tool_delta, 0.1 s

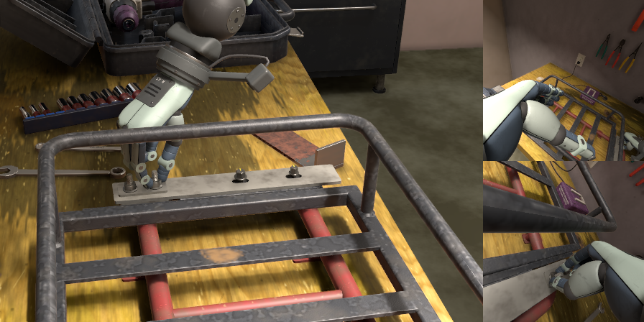R -88 484 790, 0 100 0, -75 0 -66, 0, tips 13 30 104, 13 49 105, 6 37 59, -8 33 52. L 242 118 584, -71 53 46, 44 -17 88, 81, tips 13 10 103, 18 -89 104, 3 -89 105, -11 -90 102. Camera 1470, 1 50 86, 100 -2 0

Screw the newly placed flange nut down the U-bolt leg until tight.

R500500500500500500500t506538474i509463472m500500498r500500499 L500500500500500500500
